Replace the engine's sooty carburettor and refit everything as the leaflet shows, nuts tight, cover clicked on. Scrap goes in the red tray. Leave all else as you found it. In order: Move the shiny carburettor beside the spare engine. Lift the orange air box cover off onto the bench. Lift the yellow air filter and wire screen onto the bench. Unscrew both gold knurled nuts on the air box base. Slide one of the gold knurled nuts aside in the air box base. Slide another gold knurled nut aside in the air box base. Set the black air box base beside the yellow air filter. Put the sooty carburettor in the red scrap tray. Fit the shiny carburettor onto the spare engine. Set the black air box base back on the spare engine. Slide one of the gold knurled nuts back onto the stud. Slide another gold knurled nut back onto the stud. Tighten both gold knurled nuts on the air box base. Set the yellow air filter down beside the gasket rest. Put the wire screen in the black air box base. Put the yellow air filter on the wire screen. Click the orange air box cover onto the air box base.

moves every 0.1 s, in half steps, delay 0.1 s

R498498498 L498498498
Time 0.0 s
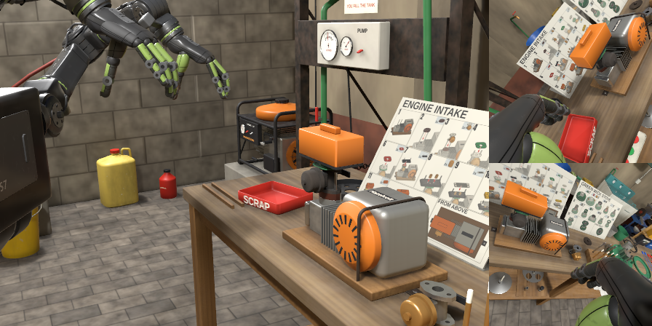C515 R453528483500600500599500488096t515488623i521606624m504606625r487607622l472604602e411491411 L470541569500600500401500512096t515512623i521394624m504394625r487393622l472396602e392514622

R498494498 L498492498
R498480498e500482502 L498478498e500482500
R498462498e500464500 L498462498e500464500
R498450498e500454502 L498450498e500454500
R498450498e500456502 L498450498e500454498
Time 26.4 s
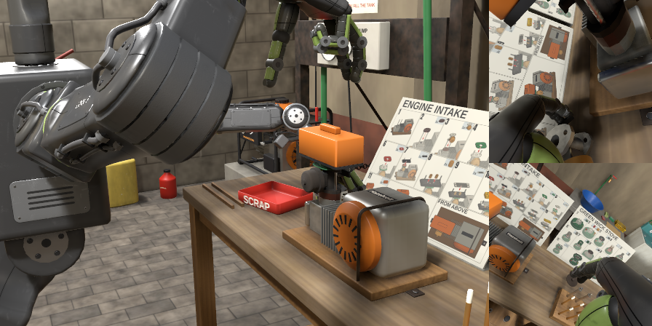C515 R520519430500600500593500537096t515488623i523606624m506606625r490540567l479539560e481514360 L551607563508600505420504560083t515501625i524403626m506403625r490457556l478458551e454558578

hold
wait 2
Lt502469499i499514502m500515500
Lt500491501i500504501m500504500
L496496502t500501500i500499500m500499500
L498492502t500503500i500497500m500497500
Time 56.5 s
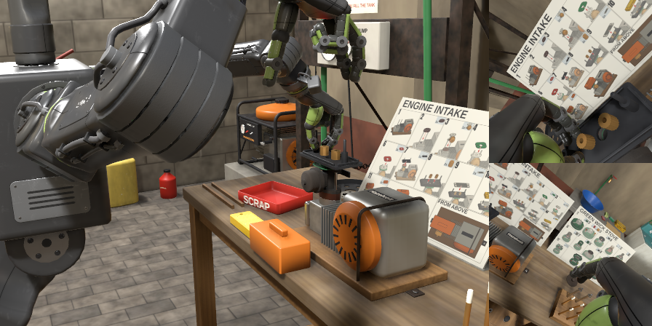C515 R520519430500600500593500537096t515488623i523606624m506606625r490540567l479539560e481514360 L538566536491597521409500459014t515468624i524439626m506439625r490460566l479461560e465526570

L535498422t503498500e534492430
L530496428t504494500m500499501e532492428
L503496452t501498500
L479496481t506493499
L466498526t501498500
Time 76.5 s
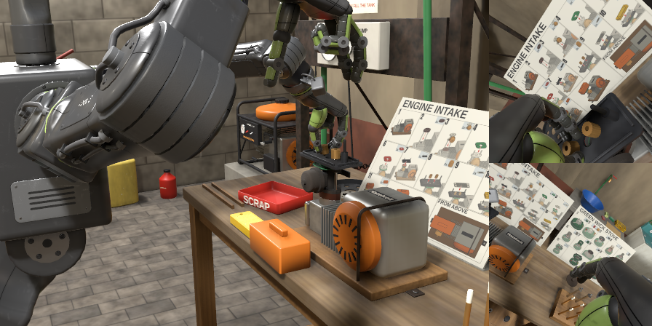C515 R520519430500600500593500537096t515488623i523606624m506606625r490540567l479539560e481514360 L537566532492597521409501459016t515467624i524438626m507435626r490460566l479461560e467526566

L513500521
L527498476
L531498442
L532498424
L528498430t502496499
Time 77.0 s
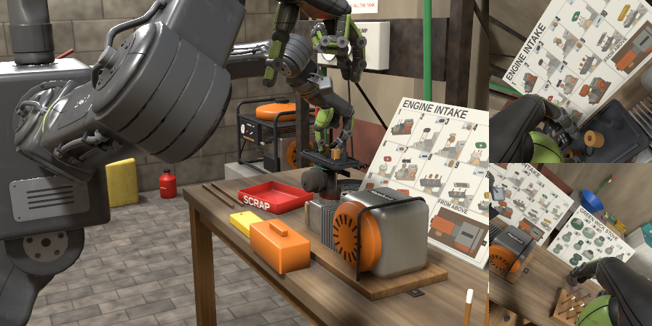C515 R520519430500600500593500537096t515488623i523606624m506606625r490540567l479539560e481514360 L542566528491597521409500459016t514470625i524439625m506439625r490460566l479461560e468526563

L505498452t500498500e516492459
L481498483t503495499
L464496528t500499500
L460496564
L460500576
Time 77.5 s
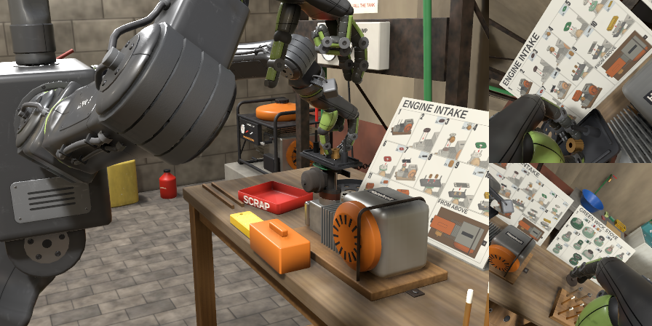C515 R520519429500600500593500537096t515488623i523606624m506606625r490540567l479539560e481514360 L541565524491597521409501459016t515467624i524436626m507437626r490460566l479461560e471525558

L466500572
L489500551
L513500521
L527498478
L531498442e534490440
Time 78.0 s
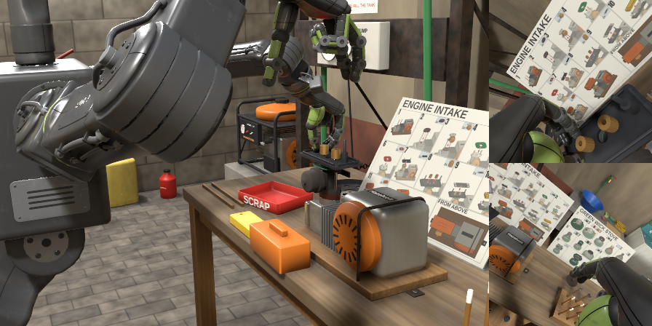C515 R520519430500600500593500537096t515488623i523606624m506606625r490540567l479539560e481514360 L539566536491597521409500459014t515468624i524439625m506439625r490460566l479461560e465527570

L532498424t503498500
L530496430t503496499
L505496452
L479498485t503494499
L464498528t500499500
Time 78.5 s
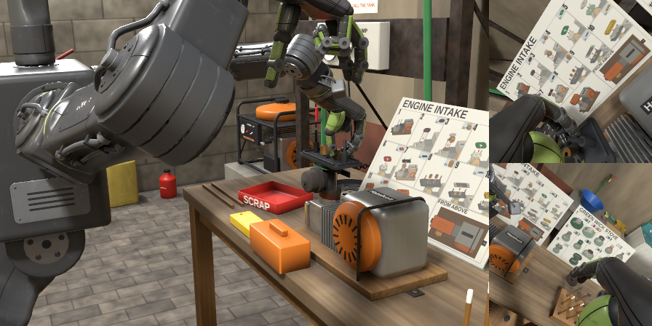C515 R520519429500600500593500537096t515488623i523606624m506606625r490540567l479539560e481514360 L544566519490597521409500459014t515468624i524439625m506439625r490460566l479461560e472526554

L462498564
L467500580
L475500577e467500558
L485498547
Li500501500
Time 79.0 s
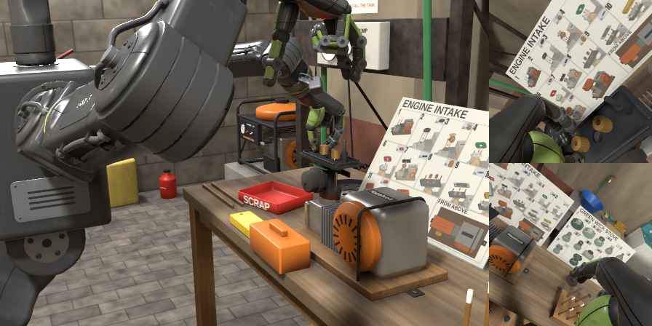C515 R520519430500600500593500537096t515488623i523606624m506606625r490540567l479539560e481514360 L537566536491597521409501459014t515468624i524439626m507439625r490460566l479461560e465526569

L498498500
hold
hold
hold
hold
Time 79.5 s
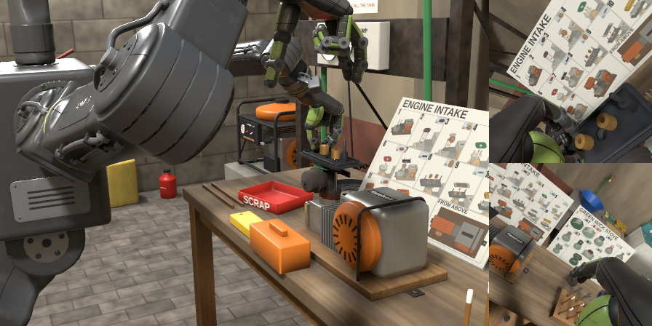C515 R520519429500600500593500537096t515488623i523606624m506606625r490540567l479539560e481514360 L537566536491597521409500459014t515468624i524439626m506439625r490460566l479461560e464526570

L504498504
L512498501
L520498473
L527498441
L532498424
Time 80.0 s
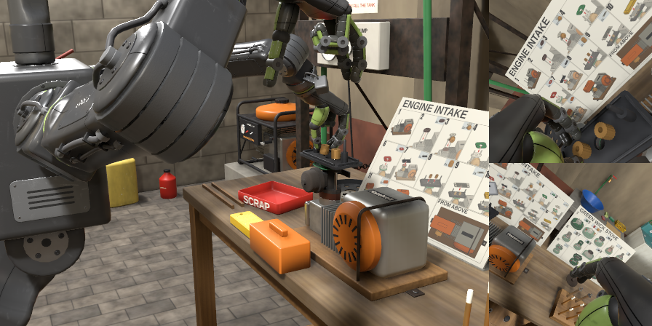C515 R520519430500600500593500537096t515488623i523606624m506606625r490540567l479539560e481514360 L540566533490597521409500459019t511473625i524439626m506439625r490460566l479461560e466526567

L528498428t503495499
L503498450t501498500
L479498483t504494499
L466498528t501498500e484496537
L462498564e470496562
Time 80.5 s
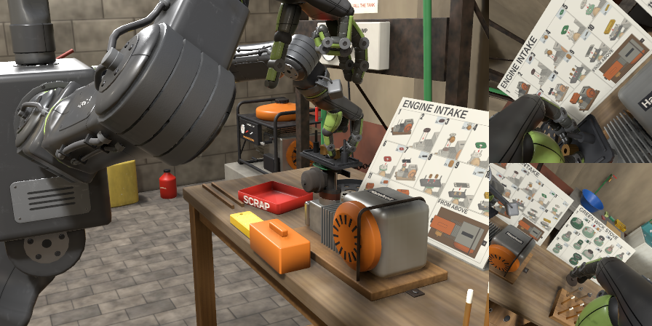C515 R520519429500600500593500537096t515488623i523606624m506606625r490540567l479539560e481514360 L543566520491597521409501459015t515467624i524439626m507436626r490460566l479461560e472526555

L460500576t500501500e464504570
L464500572e464506562
L489500551e482502529
L513500521e500502500
L527496476i499502499e520498467
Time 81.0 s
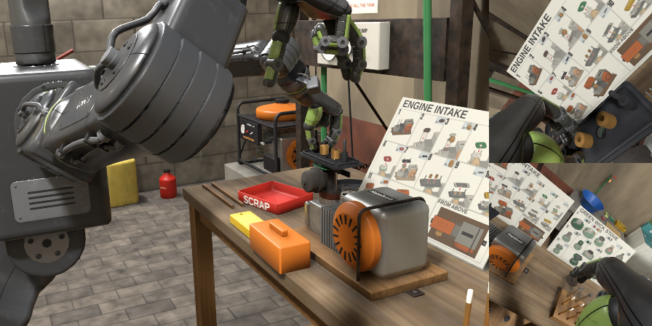C515 R520519430500600500593500537096t515488623i523606624m506606625r490540567l479539560e481514360 L537566537491597521409500459014t515468624i524438626m506439625r490460566l479461560e464526570

L532496440e536496438
L532498426t502497500e538498426
L528498430e532500430
L505496452e514496463
L481498483
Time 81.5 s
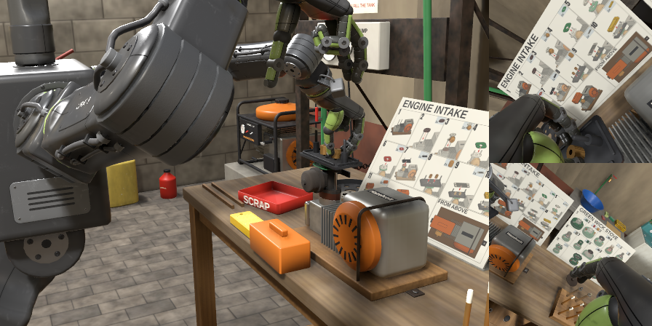C515 R520519429500600500593500537096t515488623i523606624m506606625r490540567l479539560e481514360 L545566521490597521409500459016t514470625i523439625m506439625r490460566l479461560e472526556

L466498528
L460498564
L459500578
L466500572
L489500551i500501500
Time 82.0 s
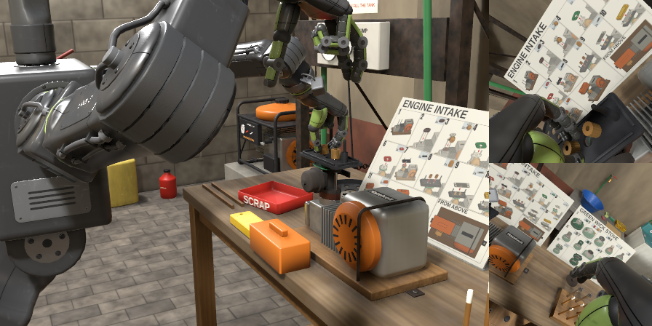C515 R520519430500600500593500537096t515488623i523606624m506606625r490540567l479539560e481514360 L537566532492597521409501459016t515467625i524438625m507435626r490460566l479461560e467526566

L513500519
L527496476
L531496442e534490440
L532498424
L530498428
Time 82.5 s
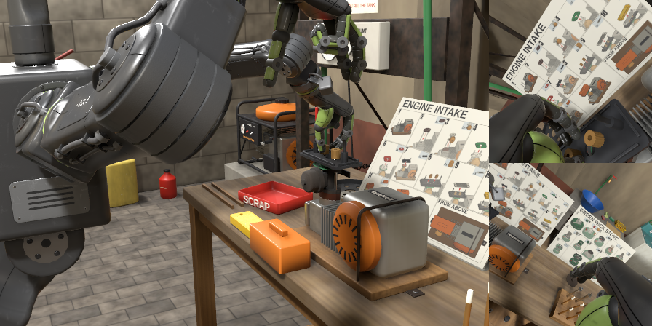C515 R520519430500600500593500537096t515488623i523606624m506606625r490540567l479539560e481514360 L542566528491597521409500459015t514469625i523439625m506439625r490460566l479461560e468526563

L505498452
L479498485t504494499
L464498528t501499499
L462498562
L462500576e464502570
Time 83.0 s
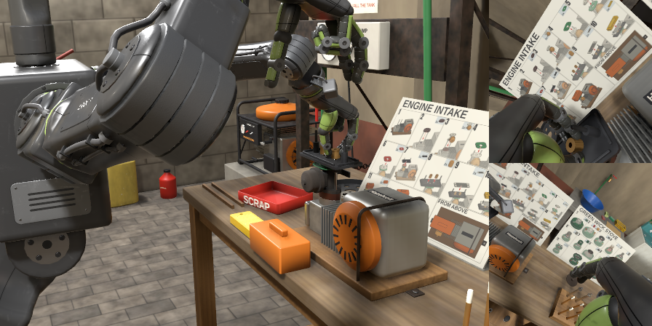C515 R520519429500600500593500537096t515488623i523606624m506606625r490540567l479539560e481514360 L541566523491597521409501459016t515467624i524435626m507437626r490460566l479461560e471526558

L464498574e464498562
L487498551
L513500521
L529498476
L534498440
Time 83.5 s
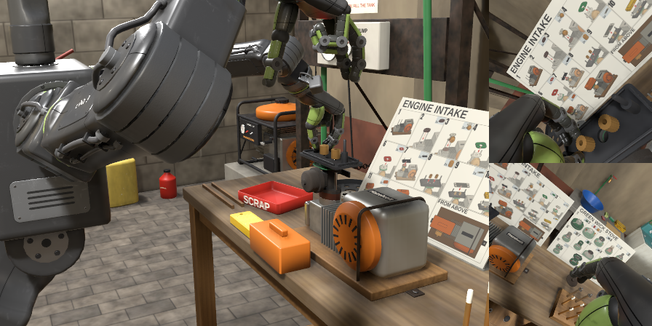C515 R520519430500600500593500537096t515488623i523606624m506606625r490540567l479539560e481514360 L539566536491597521409500459014t515468624i524439625m506439625r490460566l479461560e465526570

L532498424
L528498430t502496500
L503498452
L479496483e500494498
L466498528e484494537
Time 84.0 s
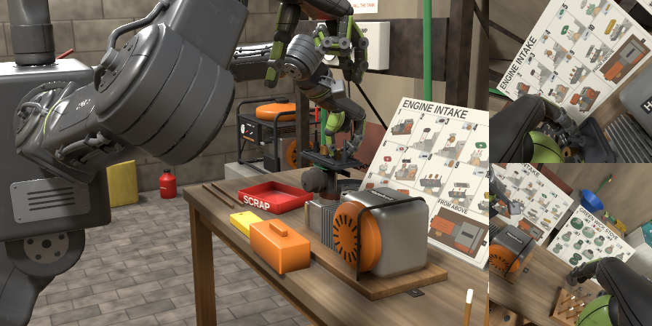C515 R520519429500600500593500537096t515488623i523606624m506606625r490540567l479539560e481514360 L544566519490597521409500459014t515468624i523439625m506439625r490460566l479461560e472526554

L462498562
L460500576
L464498572
L489498553
L513500521
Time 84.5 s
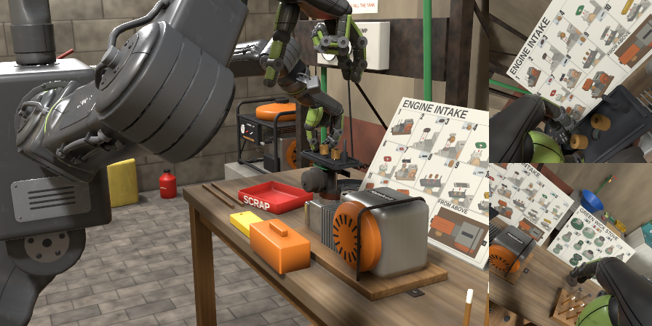C515 R520519430500600500593500537096t515488623i523606624m506606625r490540567l479539560e481514360 L536566535491597521409501459016t515467624i524435626m507438625r490460566l479461560e465526569

L527498476
L531498442
L534498424e536494428
L530498428e530490430
L503496452
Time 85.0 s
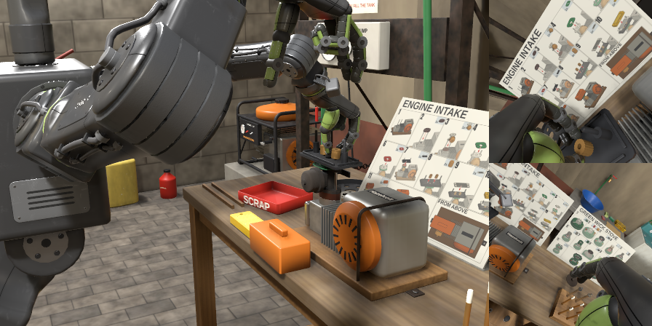C515 R520519429500600500593500537096t515488623i523606624m506606625r490540567l479539560e481514360 L544566524490597521409500459017t511471625i523439625m506439625r490460566l479461560e470526559

L479496483t504494499
L466496528t501498499
L462498564
L459500578t499501500
L464500574
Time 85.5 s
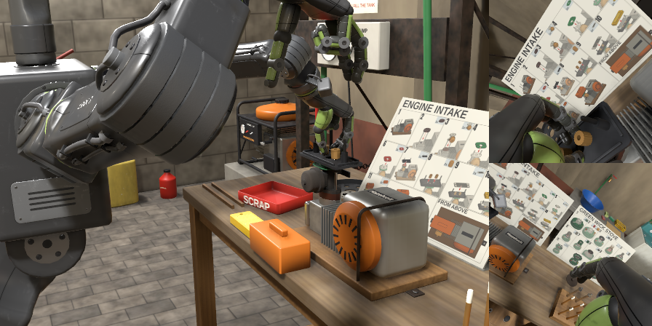C515 R520519430500600500593500537096t515488623i523606624m506606625r490540567l479539560e481514360 L539566528491597521409501459014t516467624i524437626m507438625r490460566l479461560e469526562

L489500551
L513500519
L527498476e522490463
L531498442
L534496426t503498500
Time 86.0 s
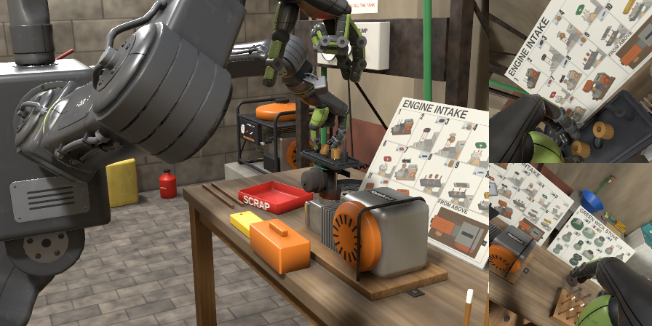C515 R520519430500600500593500537096t515488623i523606624m506606625r490540567l479539560e481514360 L540566533490597521409500459019t511472625i523439625m506439625r490460566l479461560e466526567

L528498430t503496499
L503498452t501498500
L479498483t503494499
L466498528t501498500
L464498564
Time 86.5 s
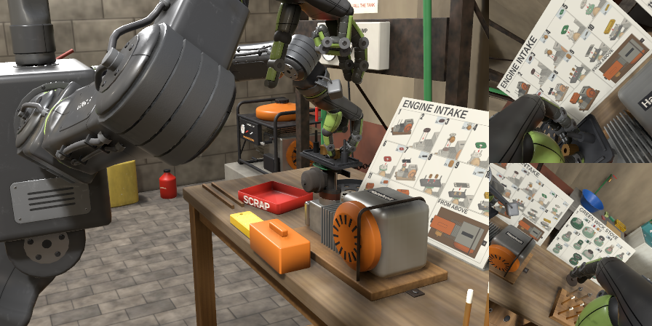C515 R520519429500600500593500537096t515488623i523606624m506606625r490540567l479539560e481514360 L543566520491597521409500459015t515467624i523439625m507436626r490460566l479461560e472526555

L467500580e466498566
L473498577t500501500
L485498547
L495498516t499500500
L498498500
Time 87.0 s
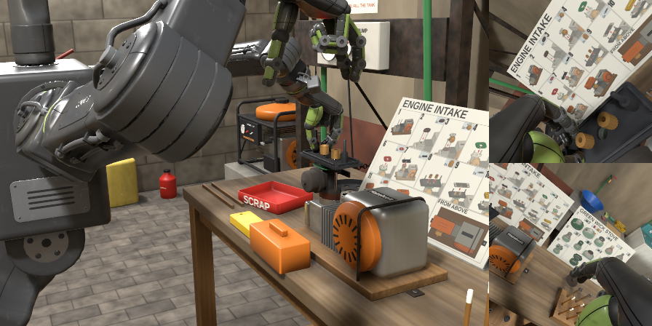C515 R520519430500600500593500537096t515488623i523606624m506606625r490540567l479539560e481514360 L537566537491597521409500459014t516468624i524439625m506439625r490460566l479461560e464526570

hold
L498498502
L504498506
L510498503
L520498473
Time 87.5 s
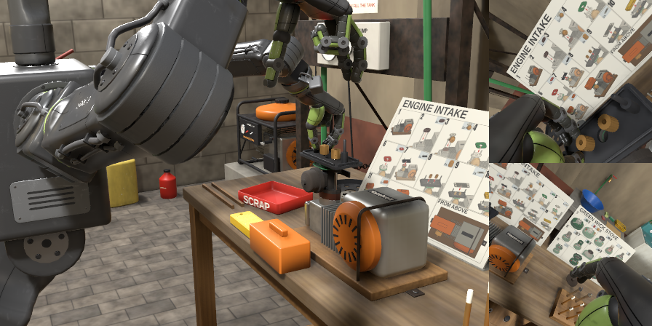C515 R520519430500600500593500537096t515488623i523606624m506606625r490540567l479539560e481514360 L538566537491597521409500459014t515467624i523439625m506439625r490460566l479461560e464526570

L527498441
L531498422t504498500
L528498426t505494499
L505498452t501498500
L481496485t503495499
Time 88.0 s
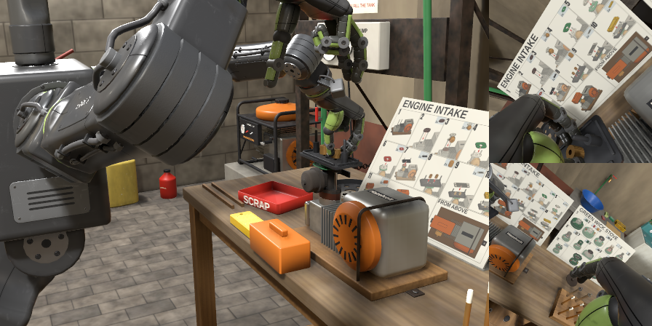C515 R520519429500600500593500537096t515488623i523606624m506606625r490540567l479539560e481514360 L545566521490597521409500459016t514470625i523439625m506439625r490460566l479461560e472526556

L464498528e484494537
L460498562
L460498576t500501500
L466498572
L489500551
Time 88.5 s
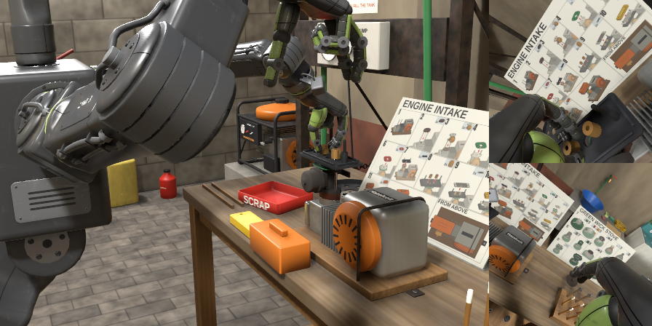C515 R520519430500600500593500537096t515488623i523606624m506606625r490540567l479539560e481514360 L537565532492597521409501459016t515467624i524438626m507435626r490460566l479461560e467526566

L513500521
L527498478
L531498442
L532498424
L528498430t502496499e530490432
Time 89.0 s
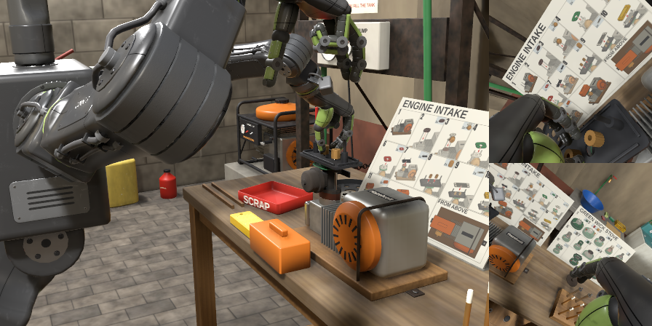C515 R520519430500600500593500537096t515488623i523606624m506606625r490540567l479539560e481514360 L542566528491597521409500459016t514470625i523439625m506439625r490460566l479461560e468527563

L505498452e512492465
L481496483
L464498528
L462498564
L462500576
